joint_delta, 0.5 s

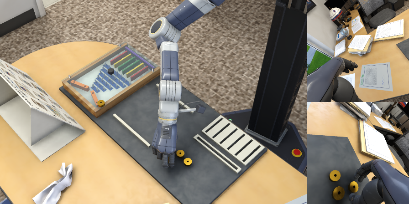R joints 41 47 -80 80 39 -54 11, 566 -123 41, 0 0 -100, 90 43 0, 35, tips 14 22 124, 24 72 125, 7 72 125, -10 40 66, -22 39 59. L joints 74 82 -32 115 83 -115 29, 371 334 413, 0 0 -100, -100 0 0, 96, tips 15 12 123, 21 -106 124, 4 -106 125, -13 -107 122, -28 -104 102. Torso joints 554. Base. Camera 1179 297 1189, -52 -40 -76, -58 82 -4

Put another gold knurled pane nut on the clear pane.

R499488496485493517494484t501509500i500492500m500490500r500500500l500500500 B500500500
